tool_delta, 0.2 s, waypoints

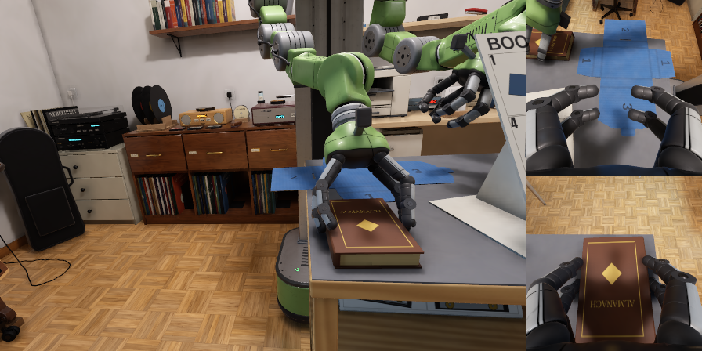R 130 199 345, -5 77 -64, -100 1 9, 84, tips 18 -52 147, 18 48 148, -18 59 146, -18 -58 147. L 345 102 568, -67 74 4, 6 -1 100, 40, tips 18 28 131, 18 -28 131, -18 -28 131, -18 28 131. Base. Camera 229, -2 33 94, 100 7 0

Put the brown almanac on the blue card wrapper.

R500500500500500500510t500496499i500507499m500494500r500505500 L486500515500500500500t500500499i500500500m500500500r500500500 B500500500
